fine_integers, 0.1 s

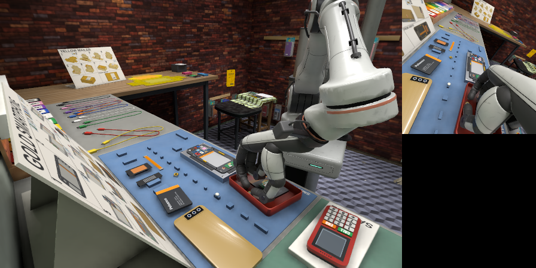R 614 14 7, 15 -9 -98, -51 -86 0, 2, tips 25 50 155, 25 84 157, 9 62 100, -14 56 88, -31 55 81. Base. Camera 1014 154 344, -75 -52 -41, -57 82 -1
61362,1399,738,29708,-8230,2636,222,2455,4951,15511,2546,8379,15663,912,6226,9968,-1382,5611,8836,-3065,5536,8070,0,0,0

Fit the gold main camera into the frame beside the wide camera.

61351,1380,1913,29705,-8233,2637,155,2465,4926,15510,2562,8353,15642,904,6228,10205,-1425,5596,9154,-3008,5569,8384,4,20,0
